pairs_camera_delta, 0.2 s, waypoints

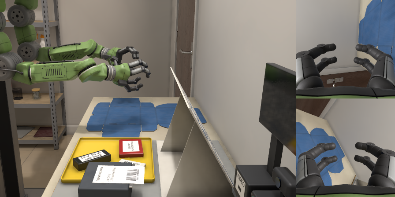R -12 -86 1220, 83 7 55, 47 -60 -65, 43, tips 18 -29 131, 18 29 130, -18 29 130, -18 -29 130. L -57 -162 1407, 89 34 -30, -27 93 25, 43, tips 18 30 131, 18 -29 130, -18 -29 130, -18 29 130. Base. Camera 456, 1 -96 -29

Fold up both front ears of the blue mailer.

R: position x=-27 y=+22 z=+15 rotation rx=-18.4 ry=-14.9 rz=-5.1 grip=+1 index index_x=+0 index_y=+1 index_z=+0 middle middle_x=+0 middle_y=+1 middle_z=+0 ring ring_x=+0 ring_y=-1 ring_z=+0 | L: position x=-15 y=+42 z=-6 rotation rx=+12.5 ry=+9.1 rz=+11.2 grip=+1 index index_x=+0 index_y=+0 index_z=+0 middle middle_x=+0 middle_y=+0 middle_z=+0 ring ring_x=+0 ring_y=+0 ring_z=+0 | base forward=+0 left=+0 turn_left=+0.0
